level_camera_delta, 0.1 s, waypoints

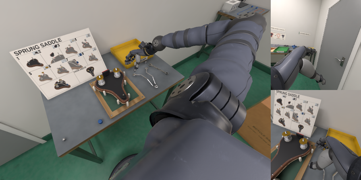R -28 490 549, -36 89 -27, -64 -2 77, 63, tips 15 8 124, 21 86 125, 4 86 125, -12 87 122, -28 89 109. L -578 212 -58, -71 50 50, 70 42 57, 96, tips 15 12 123, 21 -106 124, 4 -106 125, -13 -107 122, -28 -104 102. Base. Head -50 53. Camera 1417, 0 80 59, 100 0 0

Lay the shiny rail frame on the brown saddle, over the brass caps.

R515505503503474497499t500499500i500500500m500500500r500500500 L500500500 B500500500 E501500
